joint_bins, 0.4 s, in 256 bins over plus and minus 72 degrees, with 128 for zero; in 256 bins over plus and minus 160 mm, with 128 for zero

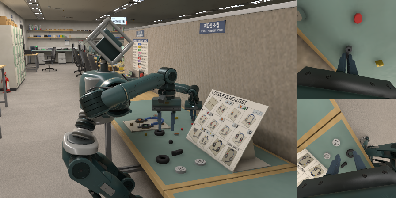R joints 77 120 -54 130 -69 104 -55, 199 -452 182, 0 0 -100, -94 35 0, 39. L joints 88 10 -98 50 -107 86 -78, 639 157 22, 19 32 -93, -87 50 0, 7. Torso joints 271. Base. Camera -196 -1419 517, 31 93 -21, 95 -31 0

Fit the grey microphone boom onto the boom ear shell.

128 128 128 128 128 128 128 91 136 133 131 148 133 143 149 0 128 128 128 128
